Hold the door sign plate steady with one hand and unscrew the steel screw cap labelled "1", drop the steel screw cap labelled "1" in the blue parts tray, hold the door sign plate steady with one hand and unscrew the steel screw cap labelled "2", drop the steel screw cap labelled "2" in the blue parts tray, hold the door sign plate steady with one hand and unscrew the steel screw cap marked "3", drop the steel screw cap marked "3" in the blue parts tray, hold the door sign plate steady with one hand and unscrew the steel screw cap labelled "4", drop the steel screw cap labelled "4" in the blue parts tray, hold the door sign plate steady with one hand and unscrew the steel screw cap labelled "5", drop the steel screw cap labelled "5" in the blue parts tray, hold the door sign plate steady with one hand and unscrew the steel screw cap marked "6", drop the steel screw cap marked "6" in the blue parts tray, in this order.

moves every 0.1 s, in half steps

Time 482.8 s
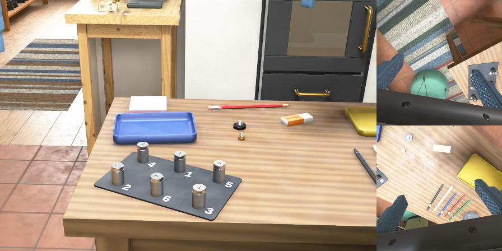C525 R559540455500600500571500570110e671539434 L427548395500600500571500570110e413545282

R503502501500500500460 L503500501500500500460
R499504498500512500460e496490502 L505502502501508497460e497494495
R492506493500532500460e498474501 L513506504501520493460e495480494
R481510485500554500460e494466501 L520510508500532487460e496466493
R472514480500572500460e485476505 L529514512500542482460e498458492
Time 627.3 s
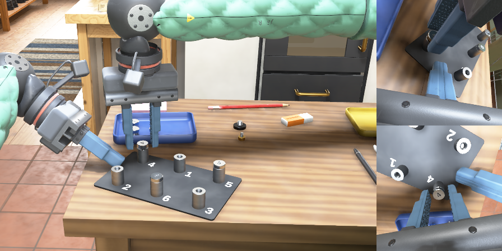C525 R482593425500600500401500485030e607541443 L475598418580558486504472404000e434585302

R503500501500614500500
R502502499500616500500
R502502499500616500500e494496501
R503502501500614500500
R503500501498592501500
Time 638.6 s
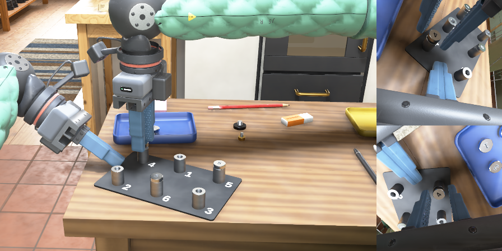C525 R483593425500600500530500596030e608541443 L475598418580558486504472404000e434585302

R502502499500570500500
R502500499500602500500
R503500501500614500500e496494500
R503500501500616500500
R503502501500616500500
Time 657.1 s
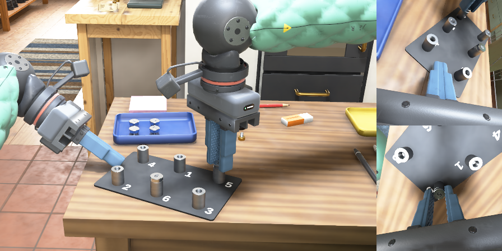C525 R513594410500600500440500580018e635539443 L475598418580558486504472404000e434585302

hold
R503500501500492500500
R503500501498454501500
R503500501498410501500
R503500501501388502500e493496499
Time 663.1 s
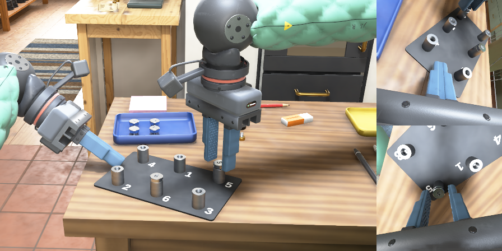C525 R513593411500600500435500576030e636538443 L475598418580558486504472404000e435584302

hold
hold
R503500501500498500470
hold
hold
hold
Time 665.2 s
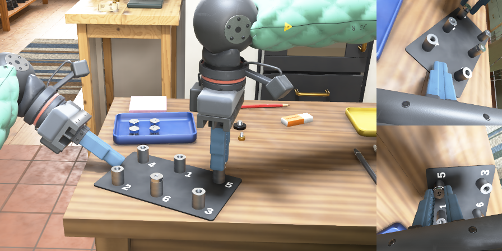C525 R513593410500600500485500401018e635539443 L475598418580558487504472404000e435584302

R503502501500384500500
R503502501500386500500
R503502501500384500500e494498501
R503502501500384500500
R503502501500384500500
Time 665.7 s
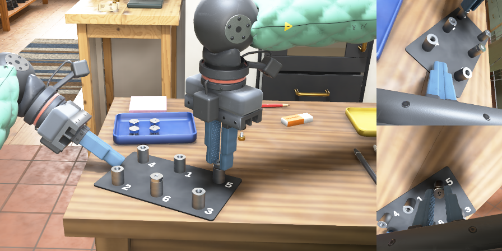C525 R513593410500600500577500437018e636539443 L475598418580558487504472404000e435584302

R503502501500384500500e494496501
R503502501500384500500
R503502501500384500500
R503502501500386500500e492498502
R503502501500384500500
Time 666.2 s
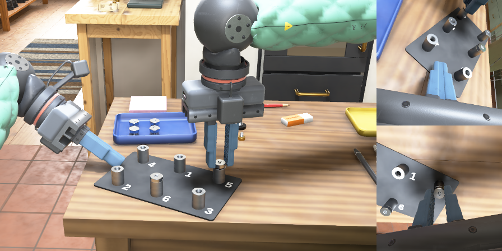C525 R513593410500600500594500535018e636539442 L475598418580558486504472404000e435584302

R503502501500384500500
R503502501500384500500e492496502
R503502501500386500500
R503502501500392500514
R503502501501430502512
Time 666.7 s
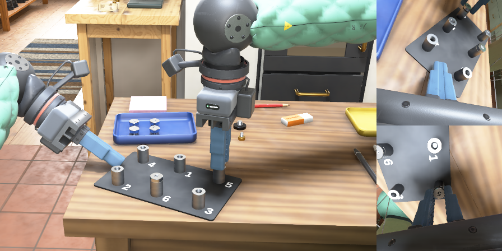C525 R514593410500600500522500597018e636539443 L475598418580558486504472404000e435584302

R503502501501472502500
hold
R502502499500508500500e490492503
R502502499500548500500e491492500
R503500501500588500500
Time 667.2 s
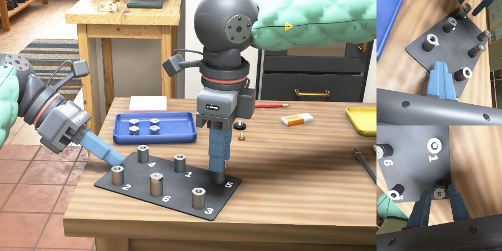C525 R513593410499600500529500596030e636539442 L475598418580558486504472404000e435584302

R503502501500612500500
R503502501500614500500e492496502
R502502499500616500500
R502500499500616500500
R502502499500616500500e495498503
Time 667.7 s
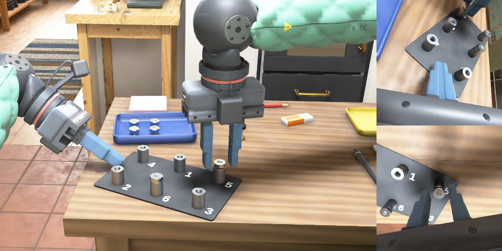C525 R514593410500600500599500514030e635539443 L475598418580558486504472404000e435584302

R501502502501614502500
R503502501501616502500e496496502
R503502501498618501500
R503500501498614501500e496498502
R503502501500614500500
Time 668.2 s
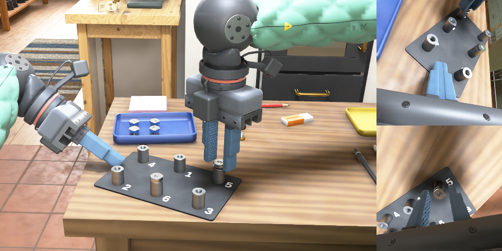C525 R514593411500600500562500421030e636539442 L475598418580558486504472404000e435584302

R502502499500614500500e495496503
R502502499500616500500
R503502501500614500500
R503502501500614500500e495498503
R503502501500614500500
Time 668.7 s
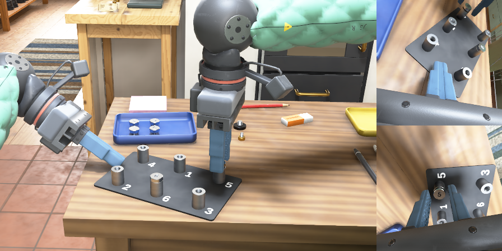C525 R513593411500600500463500407030e636539443 L475598418580558486504472404000e435584302

R502500499500614500500e492496502
R502502499500616500500
R503502501500616500500e494496501
R503504501500616500500
R503500501500616500500
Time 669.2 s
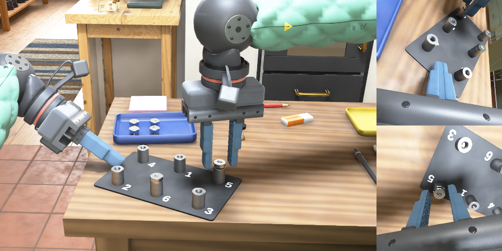C525 R513593411500600500403500475030e636539442 L475598418580558486504472404000e435584302

R502502499500614500500e492496502
R502502499500616500500
R502502499500616500500
R503502501500606500500e494498501
R503500501500568500500
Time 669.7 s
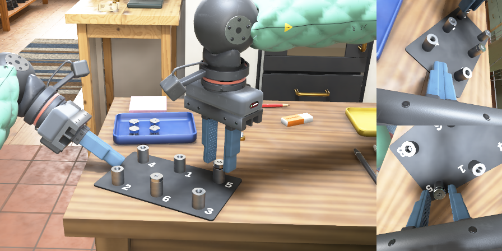C525 R513593410500600500428500570030e636539443 L475598418580558486504472404000e435584302

hold
R503502501500504500500
R503502501
hold
R502504499
R503504501500500500470
hold
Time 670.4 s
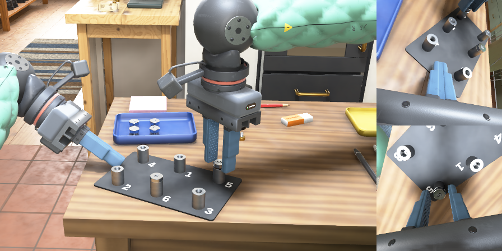C525 R513593410500600500437500577026e636539443 L475598418580558486504472404000e435584302

R503502501
hold
R502502499500492500500
R502502499500454500500
R502502499500412500500e494496501
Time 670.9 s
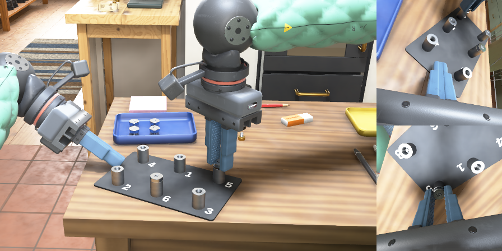C525 R514593411500600500433500574018e636539443 L475598418580558486504472404000e435584302

R502502499500390500500
R502502499500382500500
R502502499500382500500e495498503
R502502499500384500500
R502502499500386500500
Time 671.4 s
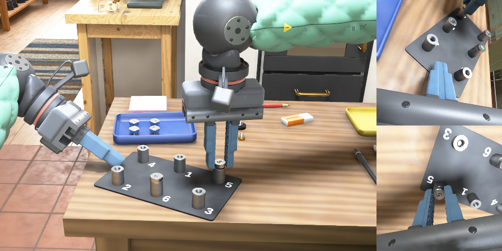C525 R513593411500600500404500473018e635539443 L475598418580558486504472404000e435584302

R503502501498386501500e496498502
R503502501500384500500
R503502501500386500500
R503502501500384500500e495498503
R503502501500386500500
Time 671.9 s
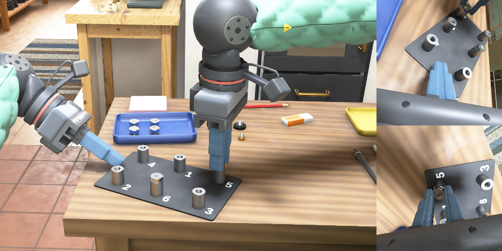C525 R513593411500600500473500404018e635539443 L475598418580558487504472404000e435584302

R503502501500382500500
R503502501500384500500e495498503
R503502501500384500500
R503502501500386500500
R503502501500384500500e494496501
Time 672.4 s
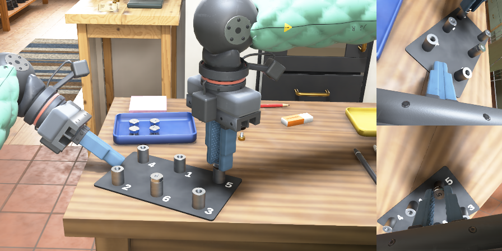C525 R513593410500600500570500429018e636539443 L475598418580558487504472404000e435584302

R503502501500384500500
R503502501500384500500
R503502501500384500500e494498501
R503502501500384500500
R503502501500382500500
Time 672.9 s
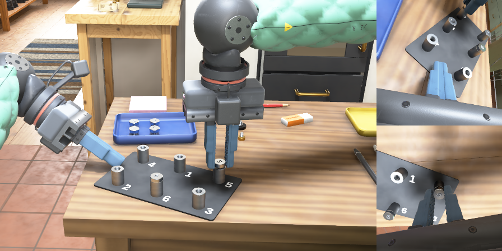C525 R514593410500600500597500526018e636539443 L475598418580558486504472404000e435584302

R503502501500386500500e492496502
R503502501500386500500
R503502501500384500500
R503502501500392500514e492496502
R503502501500432500512
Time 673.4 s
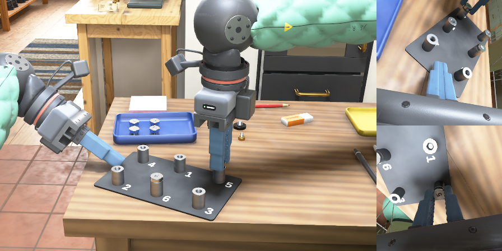C525 R514593410500600500529500596019e636539442 L475598418580558486504472404000e435584302

R502502499500474500500
R502502499
R503500501500508500500
R503500501500546500500
R503502501500588500500
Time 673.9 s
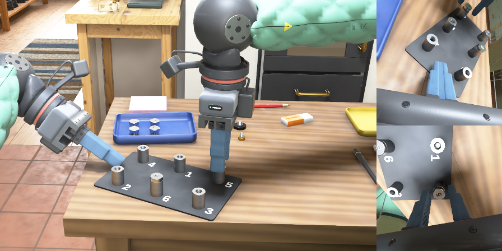C525 R514593411500600500530500595030e636539443 L475598418580558486504472404000e435584302

R502502499500610500500e492498502
R502502499501614502500
R502500499501616502500e494494501
R503502501500616500500
R501500502500616500500
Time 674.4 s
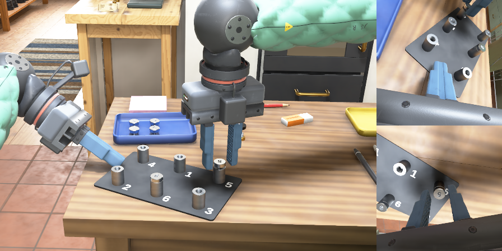C525 R513593410500600500597500525030e636539443 L475598418580558486504472404000e435584302

R503504501500616500500e494498501
R503502501500614500500
R503500501500616500500
R502502499500616500500e495498503
R502500499501616502500
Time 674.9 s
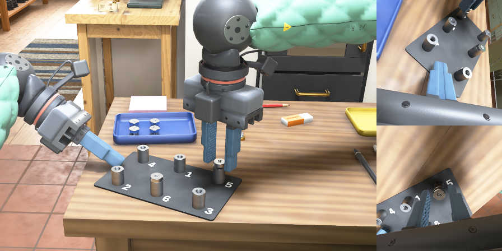C525 R514593411500600500570500428030e635539443 L475598418580558486504472404000e435584302

R502500499501616502500e496496502
R503502501500614500500
R503502501500614500500e492498502
R503502501500614500500
R503502501501616502500e496496502
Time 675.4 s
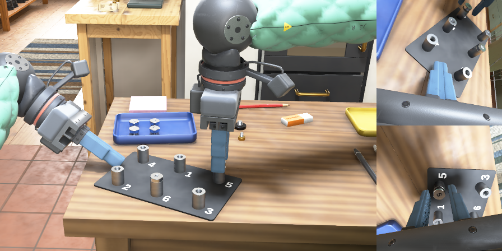C525 R513593411500600500483500401030e635539443 L475598418580558486504472404000e435584302

R502502499500614500500
R502500499500616500500e495496503
R503502501500616500500
R503502501501616502500e496496502
R503502501500614500500
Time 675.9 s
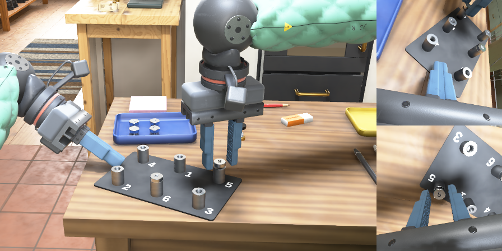C525 R514593411500600500403500474030e636539443 L475598418580558486504472404000e435584302

R502500499500616500500
R502502499500616500500e494496501 Le496502497
R503502501500614500500
R503502501500608500500
R503502501500568500500
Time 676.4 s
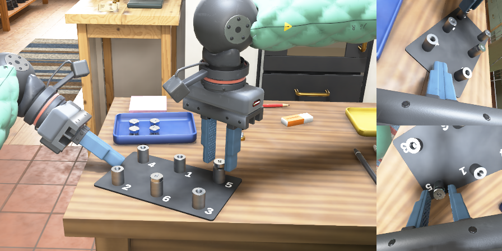C525 R514593411500600500427500569030e636539443 L475598418580558486504472404000e434584302

R502502499500528500500
hold
hold
R503502501500500500471
hold
hold
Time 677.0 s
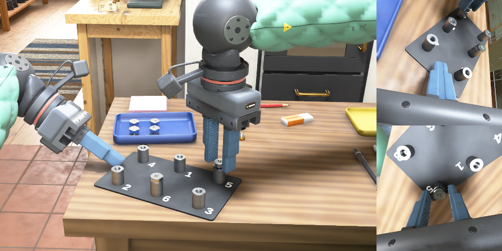C525 R514593410500600500437500577030e635539443 L475598418580558486504472404000e434584302

hold
hold
hold
R502500499501492502500
R502500499500454500500e496494502
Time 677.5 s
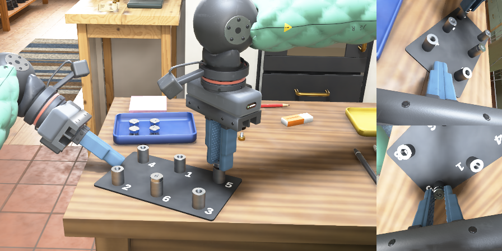C525 R514593411500600500435500576018e635539443 L475598418580558486504472404000e434584302

R503500501498412501500
R502500499498388501500e496496502
R503500501500386500500
R503500501500382500500e495496503
R503500501500384500500
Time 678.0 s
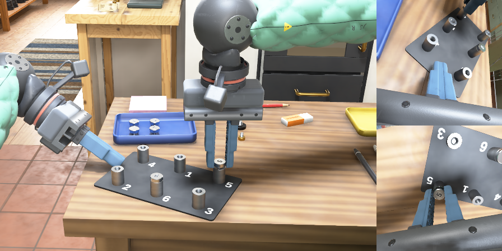C525 R513593411500600500401500484018e636539443 L475598418580558486504472404000e434584302

R503500501500384500500
R502500499500382500500e495496503
R502500499500384500500
R502500499500384500500
R503500501500384500500e496498502
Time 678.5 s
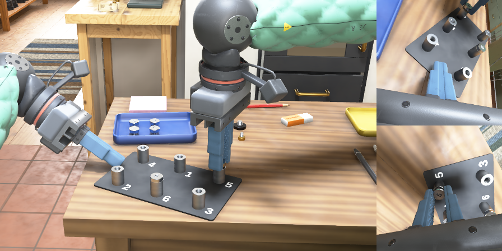C525 R513593410500600500455500411018e635539443 L475598418580558486504472404000e434584302

R503500501500384500500
R503500501500386500500e495496503
R503500501500386500500
R503500501500386500500
R503500501500386500500e495496503
